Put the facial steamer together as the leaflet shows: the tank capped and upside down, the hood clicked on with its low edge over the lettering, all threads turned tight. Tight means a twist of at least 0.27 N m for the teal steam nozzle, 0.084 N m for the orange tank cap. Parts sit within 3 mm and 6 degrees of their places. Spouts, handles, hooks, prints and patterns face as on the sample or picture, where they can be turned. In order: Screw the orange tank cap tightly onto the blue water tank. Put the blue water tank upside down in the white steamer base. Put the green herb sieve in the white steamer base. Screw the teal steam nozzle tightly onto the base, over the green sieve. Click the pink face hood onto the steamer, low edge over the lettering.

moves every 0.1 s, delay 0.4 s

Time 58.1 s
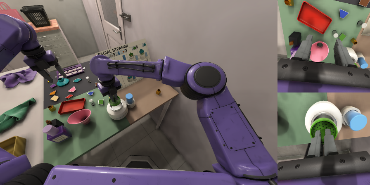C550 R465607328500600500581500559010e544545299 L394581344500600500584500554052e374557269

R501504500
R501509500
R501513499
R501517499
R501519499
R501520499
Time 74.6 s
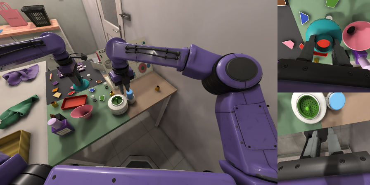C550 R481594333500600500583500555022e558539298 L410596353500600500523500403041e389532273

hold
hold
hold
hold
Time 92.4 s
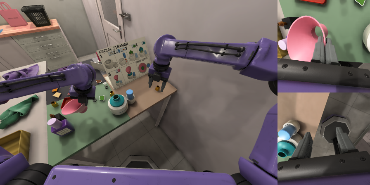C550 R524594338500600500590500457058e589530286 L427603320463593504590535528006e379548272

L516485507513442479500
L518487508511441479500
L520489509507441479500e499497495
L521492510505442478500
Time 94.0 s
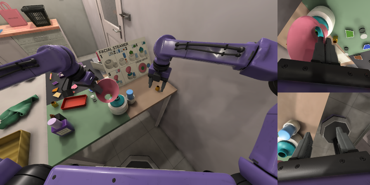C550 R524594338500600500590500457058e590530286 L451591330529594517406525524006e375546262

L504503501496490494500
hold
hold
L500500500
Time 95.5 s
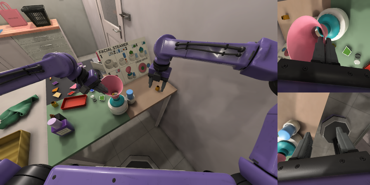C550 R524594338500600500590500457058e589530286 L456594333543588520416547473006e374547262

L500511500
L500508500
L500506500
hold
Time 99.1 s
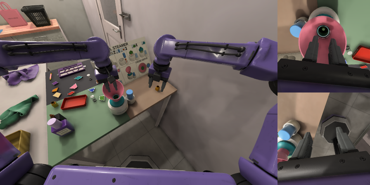C550 R524594338500600500590500457058e589530286 L465595337501600501405502468027e403524279

hold
L500503500
L500506500
L500512500
L500518500
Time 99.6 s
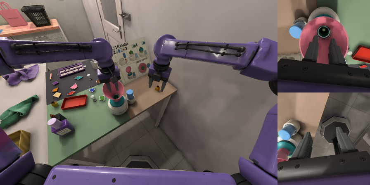C550 R524594338500600500590500457058e589530286 L465596337500600500405500468027e406523281

L500523499e498508508
L500526499e497510509
L500525499
L500521500
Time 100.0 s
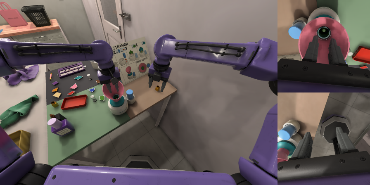C550 R524594338500600500590500457058e589530286 L465598337500600500405500467027e406524281

L500516500
L501510500
L500507499500498500500
L500507499499497500500
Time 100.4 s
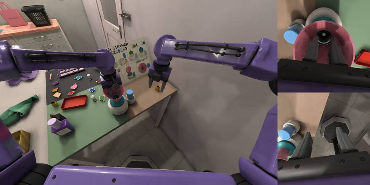C550 R524594338500600500590500457058e590530286 L465606337500600500405500468027e405526284

L500506500499496500500
L499506500499496500500
L499507500
L499509500
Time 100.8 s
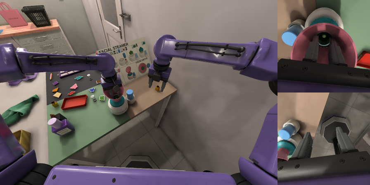C550 R524594338500600500590500457058e589531286 L465608337500600501406500467026e405527285

L499512501499498501500
L499516501
L499519501
L499522501
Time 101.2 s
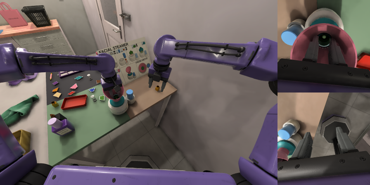C550 R524594338500600500590500457058e589531286 L466608337501600501407501464026e405527285

L499523501
L499524501
hold
hold
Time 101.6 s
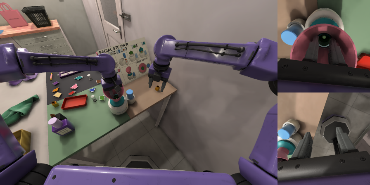C549 R524594339500600501590500457058e589531287 L466609338500600502407501463026e406527286

hold
L498520501
L498518500
L499514500
L499510500e501503504
L500507499
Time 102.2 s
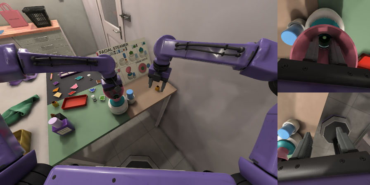C549 R524594339500600501590500457058e589531288 L466609338501600502407502462026e406527287

L500505499498500501508
L500504499
hold
hold
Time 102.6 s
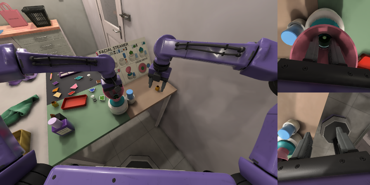C550 R524594338500600500590500457058e589531287 L466609338501600502407502462026e405527285

hold
hold
hold
L500503499
L500502499
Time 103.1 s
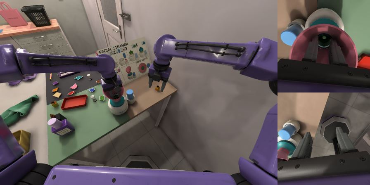C550 R524594338500600500590500457058e590531286 L466609337501600501407501463028e405527285

L500501499
L500500499
L500499499
L500498499
L500497499
hold
L500497500
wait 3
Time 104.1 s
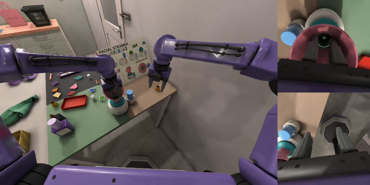C550 R524594338500600500590500457058e589530286 L466609336501600501407501462028e405527284

hold
L500499499
hold
L500500499
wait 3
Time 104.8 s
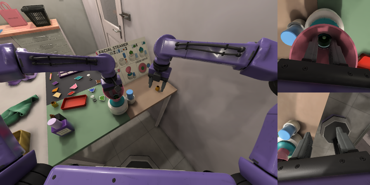C550 R524594338500600500590500457058e589530286 L466609337501600500407501462028e406527284

L500500500499500501490
hold
L500501500499500501497
hold
L500498500
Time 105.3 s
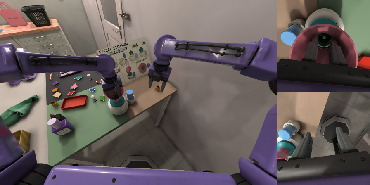C550 R524594338500600500590500457058e590530286 L466609337501600501407501462028e405527284

L500493499
L500484499
L500473500
L499462500500500500503e498491488
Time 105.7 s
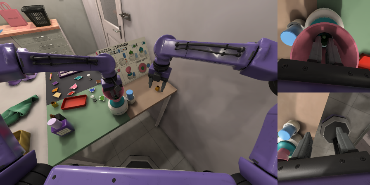C550 R524594338500600500590500457058e589530286 L466609336500600500407500462015e406527284

L498453499e498489485
L493449498e495489483
L486449497e493490480
L476455495e486493478
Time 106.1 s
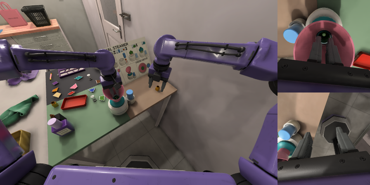C550 R524594338500600500590500457058e589530286 L466604337500600500407500462015e406525283

L466463492e479498475
L458471491500500500540e474502474
L455478490500500500540e472506474
L460484491500500500522e475508479
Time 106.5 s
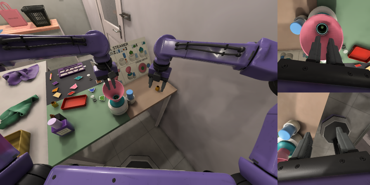C550 R524594338500600500590500457058e589530286 L463588336500600500407500462018e405522278

L469490492e480510486
L480494495e486508492
L489497498e492506497
hold
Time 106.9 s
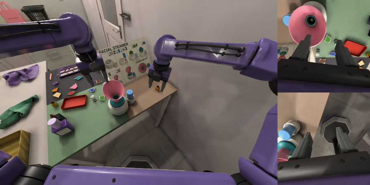C550 R524594338500600500590500457058e590530286 L451578333501600500407501462070e397522270

hold
hold
hold
hold
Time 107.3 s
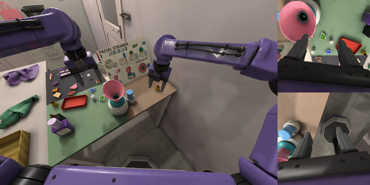C550 R524594338500600500590500457058e590531286 L444576332501600500407501463070e392525266

hold
hold
hold
hold
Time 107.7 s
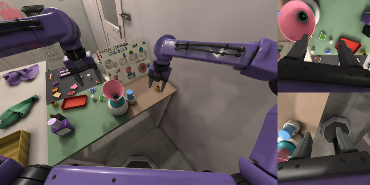C550 R524594338500600500590500457058e589530286 L444576332500600500407500462070e391525266

hold
hold
hold
hold
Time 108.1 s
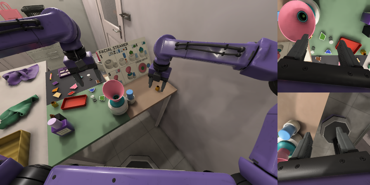C550 R524594338500600500590500457058e589530286 L444576332500600500407500462070e391525266

done
